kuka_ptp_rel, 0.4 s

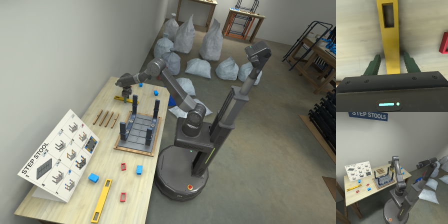R joints 16 62 61 0 57 -13, 647 -239 15, 0 0 -100, -5 -100 0, 56. Torso joints 410. Base. Camera 295 918 1047, -2 -73 -68, -98 -12 16

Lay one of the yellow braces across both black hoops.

PTP_REL {A1 0.05, A2 0.08, A3 -0.20, A4 0.04, A5 0.21, A6 -0.08}
GRIP(15.0)
